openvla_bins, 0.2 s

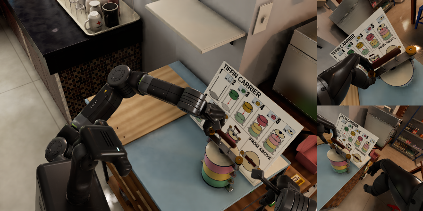R 312 259 905, -23 51 83, 66 -54 52, 35, tips 15 22 124, 23 72 125, 6 71 125, -10 40 66, -22 39 59. L 191 90 1130, -1 69 72, -83 40 -40, 18, tips 14 -29 124, 24 -61 126, 6 -64 126, -10 -43 56, -22 -42 51. Base. Camera 1088, 1 -69 -73

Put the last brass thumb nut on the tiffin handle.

128 128 128 128 128 128 92 128 128 128 128 128 128 128 128 128 128 128 128 128 128 128 127 130 131 128 128 128 9 128 128 128 128 128 128 128 128 128 128 128 128 128 128 128 128 128 128
